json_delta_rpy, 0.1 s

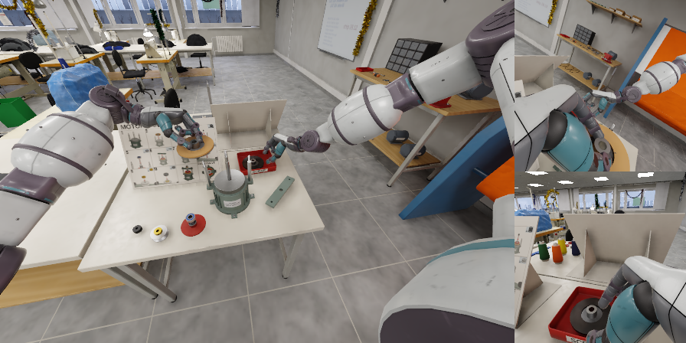R 773 -394 118, 28 50 -82, 95 -27 16, 23, tips 22 28 153, 22 89 155, 9 55 92. L 740 -82 314, -75 -34 -56, -41 91 0, 10, tips 21 -37 153, 23 -79 155, 9 -56 78. Camera 212 -39 630, 65 -35 -68, -47 -88 0

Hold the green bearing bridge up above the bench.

{"right": {"position": {"x": -10.9, "y": 1.6, "z": 4.1}, "rotation": {"roll": -2.8, "pitch": 0.2, "yaw": 2.9}}, "left": {"position": {"x": -7.6, "y": -20.4, "z": 5.4}, "rotation": {"roll": -0.1, "pitch": -0.1, "yaw": -3.8}, "grip": 0.00}}
